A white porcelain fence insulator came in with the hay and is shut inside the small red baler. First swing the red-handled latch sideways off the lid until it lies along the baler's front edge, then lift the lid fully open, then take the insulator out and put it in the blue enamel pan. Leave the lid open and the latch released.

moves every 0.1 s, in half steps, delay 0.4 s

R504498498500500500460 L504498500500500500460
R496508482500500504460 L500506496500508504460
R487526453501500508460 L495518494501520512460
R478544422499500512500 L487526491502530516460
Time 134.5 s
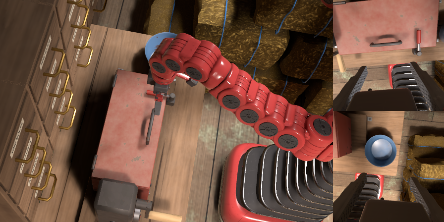C563 R541810519500600500517500599080e590748518 L527818416500600500517500599080e570753392

R474558398500500516460 L481530492504538518471
R471564388500498516460 L475532492504540516500
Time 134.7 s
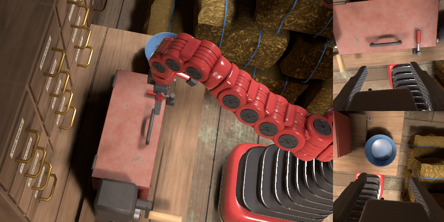C563 R541810519500600500517500599079e590748518 L527818416500600500518500598078e570754392

R469564387500498516464 L469536493505542514500
R471556394499500514500 L468534497503540514500
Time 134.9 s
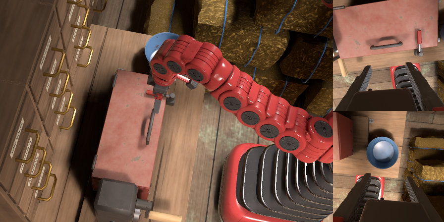C563 R539814513496600500517500599050e590752515 L526820416495600501526501596049e572756391

R475550406499500514500 L470528497505534514500
R477544414499498512500e499518466 L476524498505530514500e501594508
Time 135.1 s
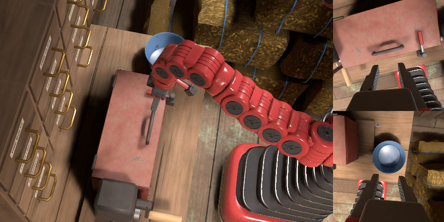C563 R536820503491600500516501599021e591757510 L523824415490599503538501592034e573759389

R480540420501498510500 L480522498506528516500e504612520
R484538421501500510500e488624401 L480528498506528516500e507624533
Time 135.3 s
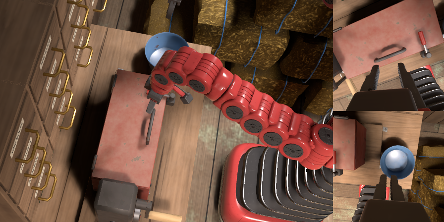C563 R533826493488599500516502599000e590760503 L520827414487599506550501587034e573761388

R488542421501502510500e495632390 L479538490504526516500e509608533
R489550415501504510500e504622377 L481538490504528518500e516594543
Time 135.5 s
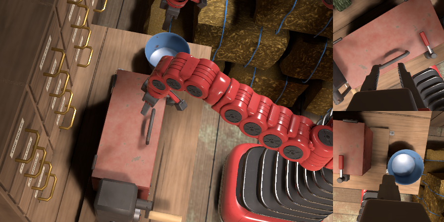C563 R530830485484599500516503599000e590763499 L517829414484598508558503581034e573764387

R494564398503506512500e509598372 L485530495502532522500e523578548
R491562388505502514500e514578376 L497530494503534526500e532578561
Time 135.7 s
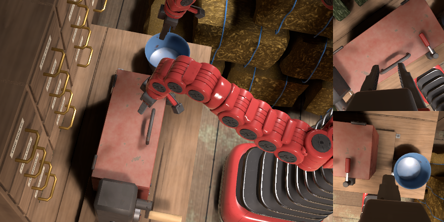C563 R528833478481598500514502599000e589769492 L515831415480597512565504576034e574774389

R489556389506500518500e518572380 L507530493503534528500e538572561
R490558395506500518500e520574379 L516528494503532528500e542562556
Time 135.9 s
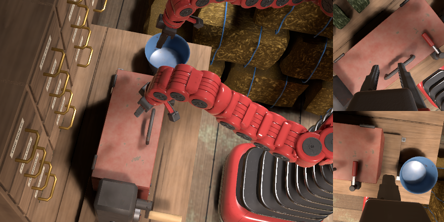C563 R527837471478598500515503599000e589780482 L513834414477596515571507570034e575783392

R490562402504500516500e521576391 L521524494501532528500e537554549
R492568424505500512500e511564425 L523522494501534528500e534552535
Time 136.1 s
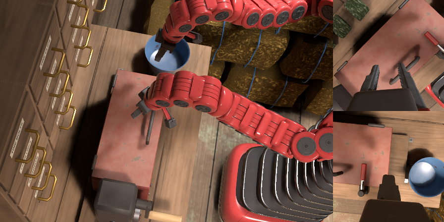C563 R526843461475597501516503599000e590788471 L512837413471594519578511562034e578790397

R491570451e500550462 L525520493499534528500e526554522
R496568476504500502500 L521518494499534528500
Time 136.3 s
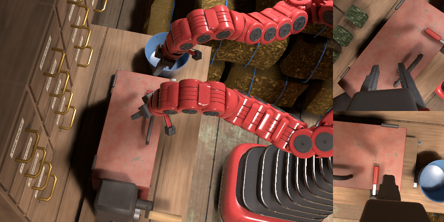C563 R525849451470595503516502599000e592794460 L513840413465591524582517554034e582796403

R495560494 L520518498499534528500
R500540520 L518520496499534528500e519550484
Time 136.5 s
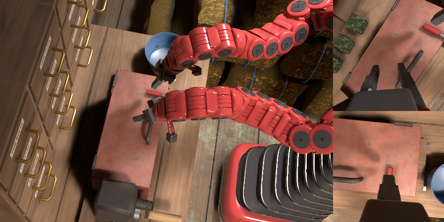C563 R524855443467594504516502599000e594800452 L515843412460587529586524545034e586800407

R503518548500500498500 L516520496499536526500e522546478
R507502566498500496500 L516522496499536526500
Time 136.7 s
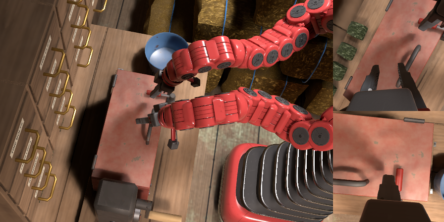C563 R523862440466594505516500599000e594804450 L517845411456583533588532536034e589805408

R513498571499500494500 L514520499499536526500
R523498572499500494500 L514524499500536524500
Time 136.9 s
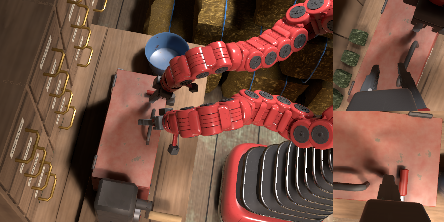C563 R523867440467594506516500599000e593806451 L519847410453579538588540527034e591809407

R533496569499500492500 L514524503500538522500
R544498560499500492500 L513528509502538518500
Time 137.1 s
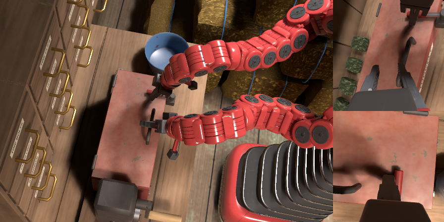C563 R523867445468595505516500599000e594807453 L520849410451576543587547516034e593813405

R553498549499500492500 L514532517501536514500
R562498536 L503538528501526508500
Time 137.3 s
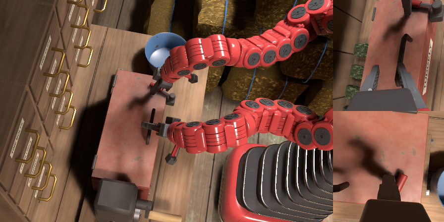C563 R525867452470595505516500599000e594808456 L521851410450572549584554506034e594817402

R567498527499500494500 L493538531500514502500
R558500514 L493528527
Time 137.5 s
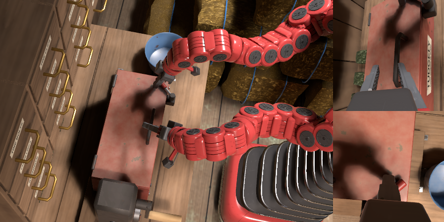C563 R528867458472596504516501599000e596810457 L522854410452569555581559496034e595820398

R547502505502500496500 L497512514
R528502501
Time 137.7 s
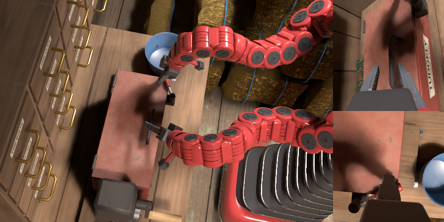C563 R533867461474596503516501599000e600811455 L522857412456567560578562489034e594822395

R520500498502500496500
L506494501500500502500
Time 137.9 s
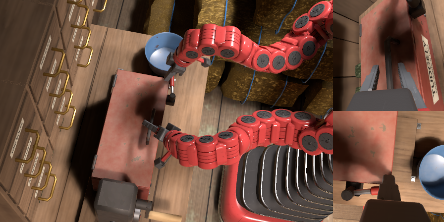C563 R539867463474597503516501599000e604812452 L521861415457567561578561487034e594824395

hold
hold
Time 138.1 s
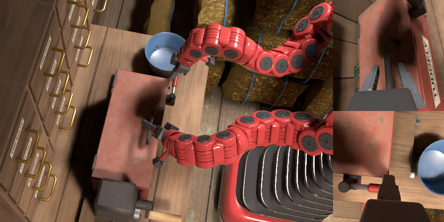C563 R540867463474596504516501599000e606812450 L520862415458567561578561487034e594824395

hold
hold
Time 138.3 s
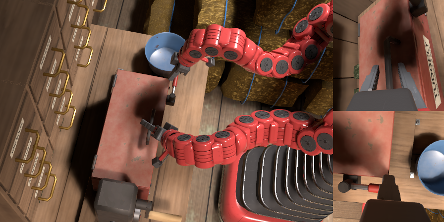C563 R540867463474597504516500599000e606812450 L520862415457567561578561487034e594824395

L508494503
L510490503
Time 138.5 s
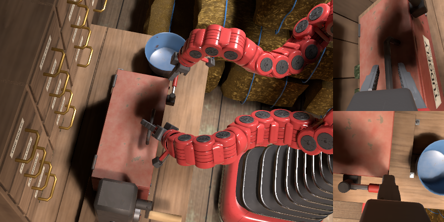C563 R540867463474596504516500599000e606812450 L520862415457567561578562487034e594824395

L512490503
hold
hold
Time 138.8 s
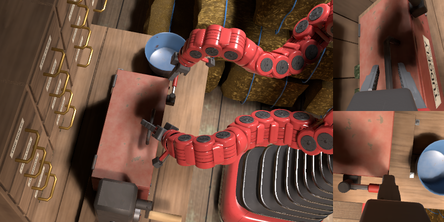C563 R540867463474596504516500599000e606812450 L520862415457567561578562487034e594824395

hold
R508496501499498494540 L504494504500500500466
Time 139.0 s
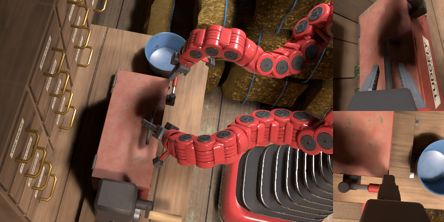C563 R540867463474596504516500599000e606812450 L521861415457567561578562487034e595824396

R498490502500498496540 L502494504
R494474501499500506540
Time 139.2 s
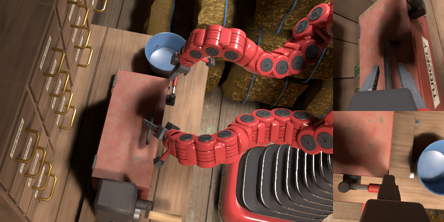C563 R540867463474596504516500599000e606812450 L521861415457567561578562487034e595824396

R494458497496500519540e513500487 L498492502e497500494
R495450488493502529540e535504468 L492474503e489482495
R498450484491502535540e552510459 L482450504e479470490
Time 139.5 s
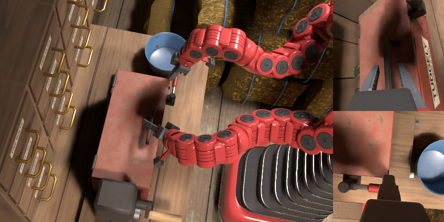C563 R540867463475597504516500599000e605812451 L521861416457567561578561487033e595824396

R504456478490504539526e562514456 L468426505e470462481
R507464471490506539500e570526457 L457420508
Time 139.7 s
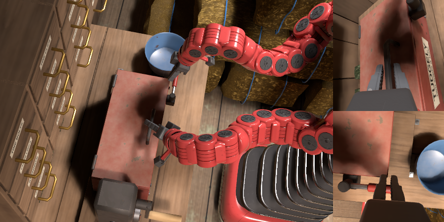C563 R540865463472596503516501599022e606812449 L521860416457567561578562487012e594824395

R505464467492506541500e572528459 L447420509
R503468466494506539500 L439426510
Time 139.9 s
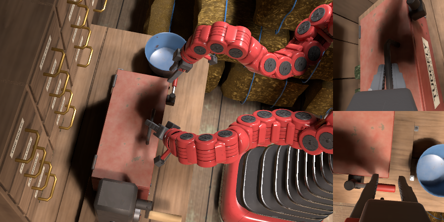C563 R539860462463593501516506598051e610812446 L521859416458567561578561487012e593821395

R491466467496506541500e569526465 L435434511e457454456
R475462468502506540500e556532474 L429440513e455458448
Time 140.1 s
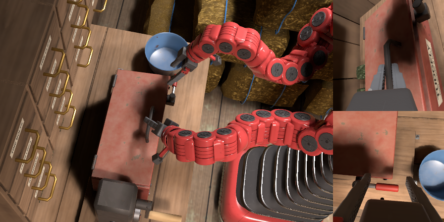C563 R540856460452588498516511598070e616814442 L519853416459568561579560487012e590818393

R455462474512504535500e528532483 L431450513e456452446
R438460480519502528500 L437460512
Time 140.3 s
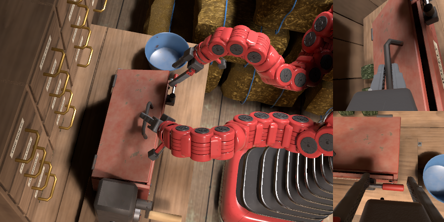C563 R540853457441581497517516597070e623816438 L514846417459568561579560487012e586813390

R426462485522502522500 L458474506
R427464489524502520500
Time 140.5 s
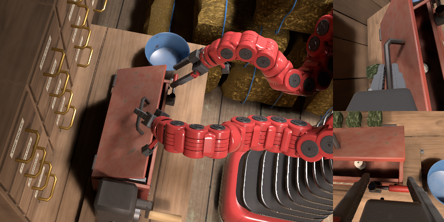C563 R540850454432573497516519597070e628819436 L509840418459568561579560487012e581809385

R433466491524502518500
R445470491520500516500 L498494500
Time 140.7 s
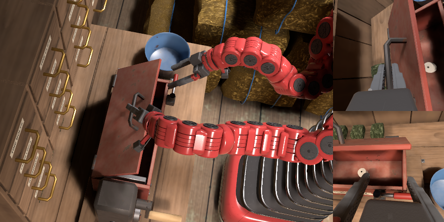C563 R535847452425566501516516597070e629821435 L503836419459568561579560487012e577803379

R465478493513500511500
hold
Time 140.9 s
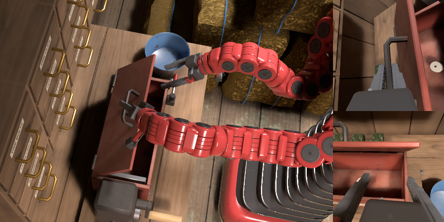C563 R528843451421561506516510598070e626822434 L499834420459568561579560487012e576801378

hold
R502498500
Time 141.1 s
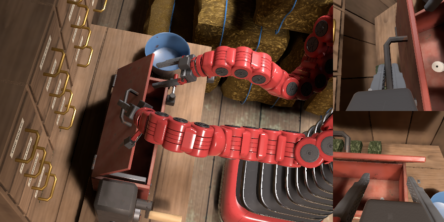C563 R522841450418557512516503599070e623822434 L499834420458567561578561487012e576801378

hold
hold
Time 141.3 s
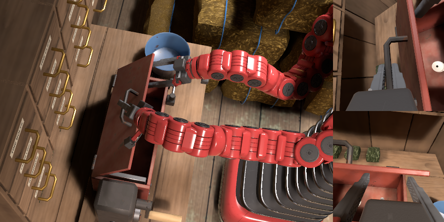C563 R519839450417554514516500599070e622823435 L499834420458567561578561487012e576801378

hold
hold
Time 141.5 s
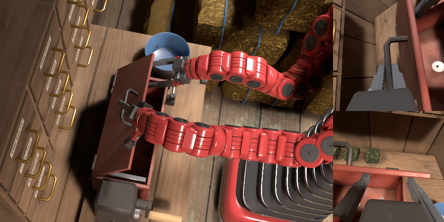C563 R519839449416553514516500599070e622823435 L499834420458567561578561487012e576802378

R502496502
hold
hold
L500494500500498502513
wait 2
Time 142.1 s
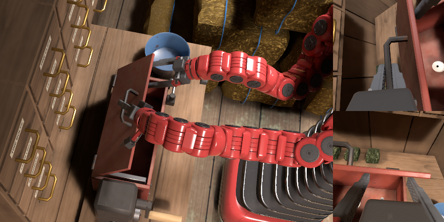C563 R519839449416553514516500599070e622823435 L499834420458567561578561487012e576801378

hold
R502496502
L502498502
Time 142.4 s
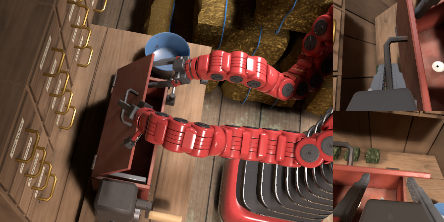C563 R519839449417553514516500599070e622823435 L499834420458567561578561487012e576802378

L509488491
L522468474
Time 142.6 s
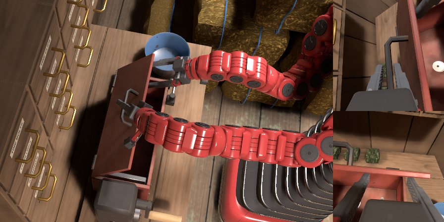C563 R519839449417553514516500599070e622823434 L499834419457567561578561487025e576802378

L535444452
L546430439
